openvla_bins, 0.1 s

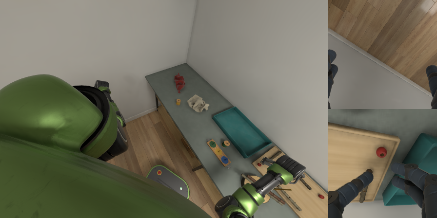R 663 356 696, 17 22 96, -74 -62 27, 26, tips 0 -22 145, 12 21 146, -12 21 146. L -485 8 944, 0 57 82, -53 70 -48, 126, tips 0 75 145, 12 -74 147, -12 -74 147. Base. Camera 856, 0 -56 -83

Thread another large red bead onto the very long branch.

128 129 132 130 135 136 52 128 128 128 128 128 128 128 128 128 128 128 128 128 128 128 255 128 128 128 128 128 128 128 128 128 128 128 128
